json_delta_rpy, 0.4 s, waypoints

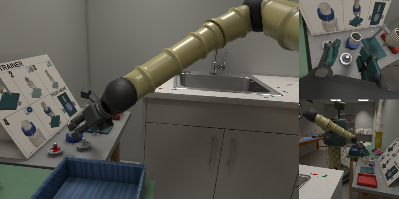R 795 -219 80, 76 1 -65, 0 -100 0, 58. Camera 215 172 404, 59 -74 -31, -77 -63 4

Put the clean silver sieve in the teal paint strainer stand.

{"arm": {"position": {"x": 10.3, "y": -0.8, "z": -26.0}}}
